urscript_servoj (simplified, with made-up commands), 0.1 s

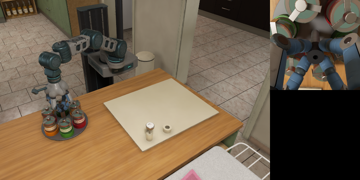R joints 13 50 50 45 0 84 160, 456 -494 118, 0 0 -100, -73 69 0, 25, tips 0 -21 156, 22 0 157, 0 23 157, -22 0 156. Torso joints 582. Base. Camera 1381 -676 847, -67 46 -58, 56 83 0
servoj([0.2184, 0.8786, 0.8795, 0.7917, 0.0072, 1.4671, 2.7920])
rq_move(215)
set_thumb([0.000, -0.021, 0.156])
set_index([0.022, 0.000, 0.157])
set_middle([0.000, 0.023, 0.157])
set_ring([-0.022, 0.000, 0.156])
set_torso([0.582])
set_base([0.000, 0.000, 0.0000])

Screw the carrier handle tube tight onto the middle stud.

servoj([0.2165, 0.8819, 0.8796, 0.7937, 0.0053, 1.4656, 2.7990])
rq_move(206)
set_thumb([0.000, -0.025, 0.156])
set_index([0.026, 0.000, 0.157])
set_middle([0.000, 0.027, 0.157])
set_ring([-0.026, 0.000, 0.156])
set_base([0.000, 0.000, -0.0002])
